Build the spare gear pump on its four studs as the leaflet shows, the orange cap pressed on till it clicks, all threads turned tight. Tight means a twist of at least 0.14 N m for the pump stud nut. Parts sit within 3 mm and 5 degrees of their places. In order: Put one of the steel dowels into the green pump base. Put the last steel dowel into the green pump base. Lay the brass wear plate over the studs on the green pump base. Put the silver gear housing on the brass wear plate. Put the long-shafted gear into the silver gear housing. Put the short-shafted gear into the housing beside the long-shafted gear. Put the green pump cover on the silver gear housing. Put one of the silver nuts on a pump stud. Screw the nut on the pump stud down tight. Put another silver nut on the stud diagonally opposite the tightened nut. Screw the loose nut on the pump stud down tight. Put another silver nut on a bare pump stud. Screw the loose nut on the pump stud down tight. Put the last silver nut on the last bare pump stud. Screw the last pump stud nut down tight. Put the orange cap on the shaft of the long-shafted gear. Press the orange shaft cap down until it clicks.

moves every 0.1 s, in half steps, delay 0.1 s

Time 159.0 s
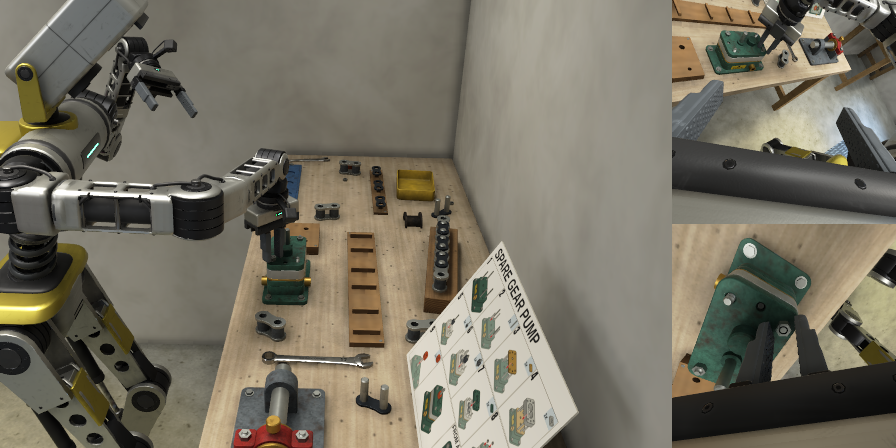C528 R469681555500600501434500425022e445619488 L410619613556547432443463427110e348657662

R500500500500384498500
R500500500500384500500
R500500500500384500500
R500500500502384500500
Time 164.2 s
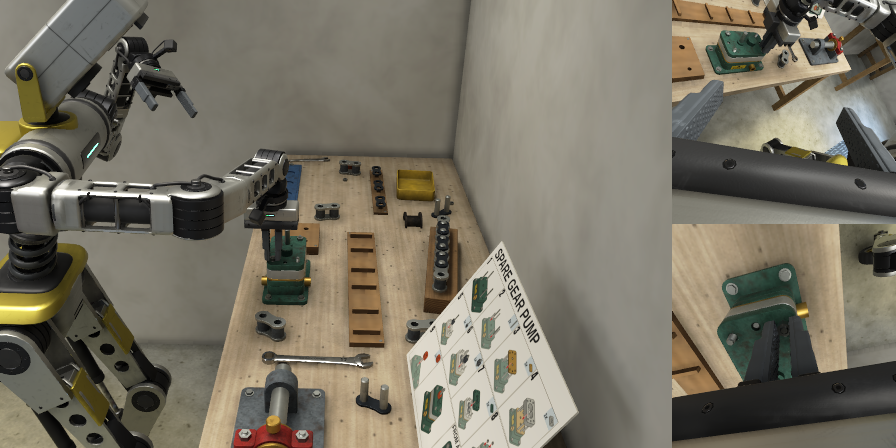C528 R469682555500600501400500504015e445619487 L410619613556547432443463427110e348657662

R500500500500452502500
R500500500500408502500
R500500500500388500500
R500500500500384498500
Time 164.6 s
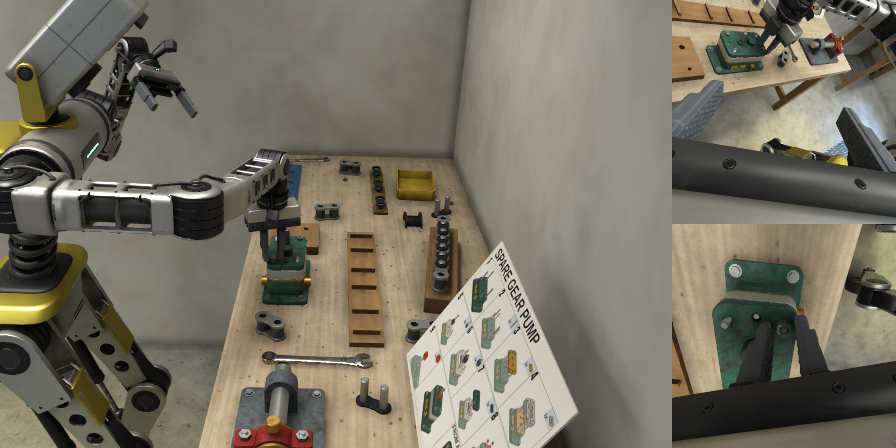C528 R469682555499600500409499459022e445619488 L410619613556547432443463427110e348657662

R498500500502384498500
R500500500502384500500
R500502500500384500500
R500502500500384500500
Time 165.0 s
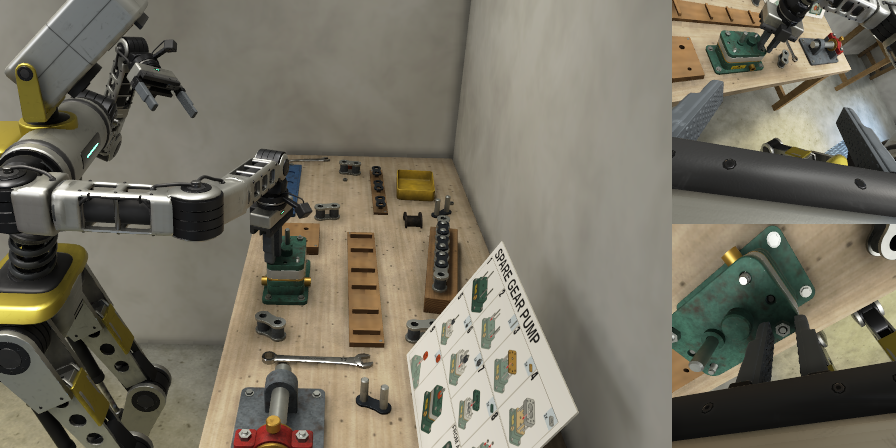C528 R469682555500600501472500404022e445619487 L410619613556547432443463427110e348657662

R500500500500384500500
R500498500500384500500
R500500500502382498500
R500500500502382498500
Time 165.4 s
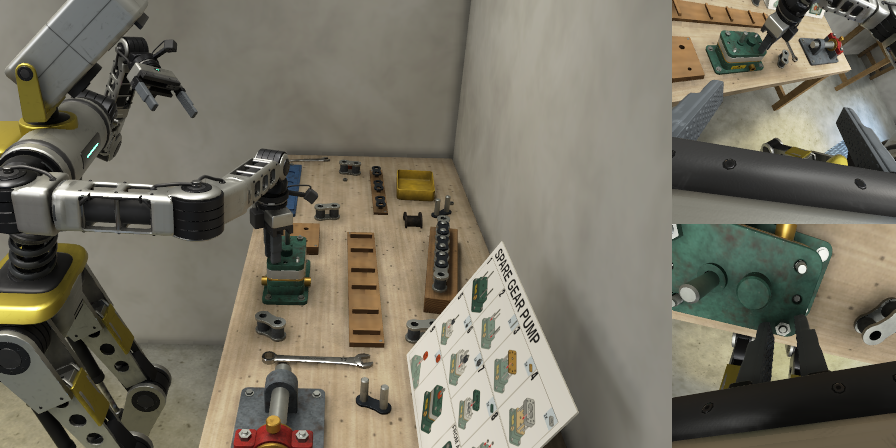C528 R469682555499600500556500417022e445619488 L410619613556547432443463427110e348657662

R500500500500384500500
R500500500500384500500
R500500500500384500500
R500500500500384500500
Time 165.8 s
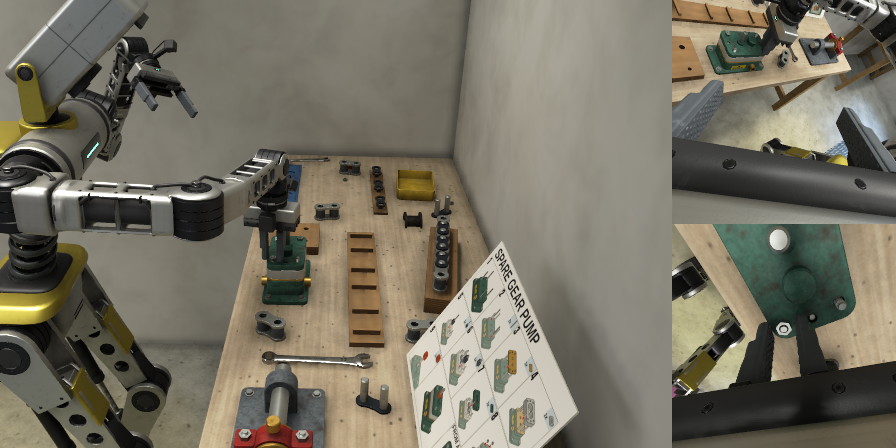C528 R469682555500600500599500490022e445620488 L410619613556547432443463427110e348657662

R500500500502384500500
R500500500502384500500
R500500500500384500500
R500500500500384500500
